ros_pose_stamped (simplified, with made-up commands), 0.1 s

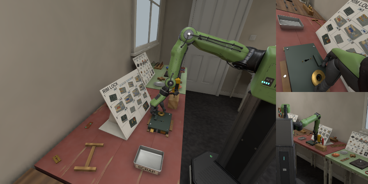R 481 -349 33, -12 11 -99, 97 -18 -14, 42, tips 11 -3 123, 17 64 114, 7 43 74, -10 40 66. Base. Camera 930 205 550, -42 -79 -45, -89 46 3
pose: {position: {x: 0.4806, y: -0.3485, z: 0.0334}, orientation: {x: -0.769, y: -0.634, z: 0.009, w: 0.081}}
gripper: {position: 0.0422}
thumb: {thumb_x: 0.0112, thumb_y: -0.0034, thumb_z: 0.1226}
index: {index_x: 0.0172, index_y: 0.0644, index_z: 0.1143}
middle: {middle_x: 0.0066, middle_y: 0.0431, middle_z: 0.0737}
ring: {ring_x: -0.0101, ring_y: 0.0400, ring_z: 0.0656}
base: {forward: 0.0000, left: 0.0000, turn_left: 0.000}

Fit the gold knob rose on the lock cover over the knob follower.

pose: {position: {x: 0.4893, y: -0.3520, z: 0.0264}, orientation: {x: -0.768, y: -0.634, z: 0.017, w: 0.082}}
gripper: {position: 0.0272}
thumb: {thumb_x: 0.0168, thumb_y: 0.0321, thumb_z: 0.1225}
index: {index_x: 0.0147, index_y: 0.1080, index_z: 0.1210}
middle: {middle_x: 0.0066, middle_y: 0.0432, middle_z: 0.0736}
ring: {ring_x: -0.0101, ring_y: 0.0397, ring_z: 0.0649}
base: {forward: 0.0002, left: 0.0000, turn_left: 0.001}
